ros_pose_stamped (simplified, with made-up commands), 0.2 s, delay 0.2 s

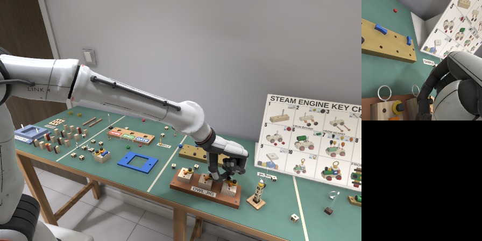R 395 -504 50, -17 -19 -97, 68 -73 3, 0, tips 21 59 153, 28 73 154, 10 65 89, -14 61 79, -32 59 72. Camera -123 -455 530, 87 19 -45, 23 -97 2
pose: {position: {x: 0.3949, y: -0.5037, z: 0.0499}, orientation: {x: 0.924, y: 0.359, z: -0.115, w: 0.059}}
gripper: {position: 0.0000}
thumb: {thumb_x: 0.0212, thumb_y: 0.0594, thumb_z: 0.1527}
index: {index_x: 0.0276, index_y: 0.0728, index_z: 0.1543}
middle: {middle_x: 0.0095, middle_y: 0.0646, middle_z: 0.0889}
ring: {ring_x: -0.0140, ring_y: 0.0614, ring_z: 0.0788}
little: {little_x: -0.0316, little_y: 0.0593, little_z: 0.0716}

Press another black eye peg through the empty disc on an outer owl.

pose: {position: {x: 0.3942, y: -0.5044, z: 0.0539}, orientation: {x: 0.924, y: 0.359, z: -0.114, w: 0.059}}
thumb: {thumb_x: 0.0249, thumb_y: 0.0563, thumb_z: 0.1500}
index: {index_x: 0.0281, index_y: 0.0768, index_z: 0.1527}
middle: {middle_x: 0.0091, middle_y: 0.0634, middle_z: 0.0954}
ring: {ring_x: -0.0141, ring_y: 0.0584, ring_z: 0.0849}
little: {little_x: -0.0302, little_y: 0.0573, little_z: 0.0762}
